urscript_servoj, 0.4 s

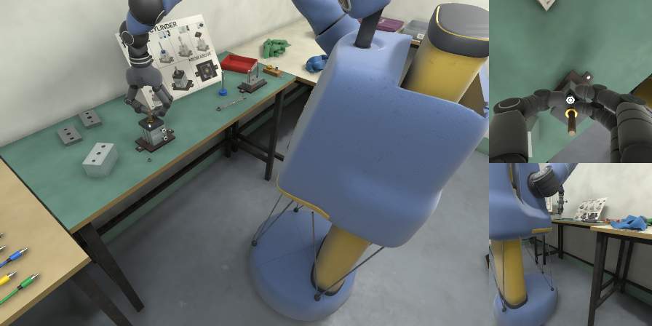R joints 133 -2 -117 102 -52 36 -13, 635 215 891, 1 1 -100, -88 -48 -1, 13, tips 0 -19 159, 15 16 160, -15 17 160. Torso joints 443. Base. Camera -19 752 1420, 33 -64 -69, -87 -49 4
servoj([2.3251, -0.0429, -2.0466, 1.7760, -0.9070, 0.6248, -0.2202])
rq_move(234)
set_thumb([0.000, -0.019, 0.159])
set_index([0.015, 0.016, 0.160])
set_middle([-0.015, 0.017, 0.160])
set_torso([0.443])
set_base([0.000, 0.000, 0.0000])

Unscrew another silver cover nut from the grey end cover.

servoj([2.2722, -0.0223, -1.9786, 1.7714, -1.0096, 0.5960, 0.2720])
rq_move(254)
set_thumb([0.000, -0.013, 0.158])
set_index([0.015, 0.008, 0.160])
set_middle([-0.015, 0.012, 0.160])
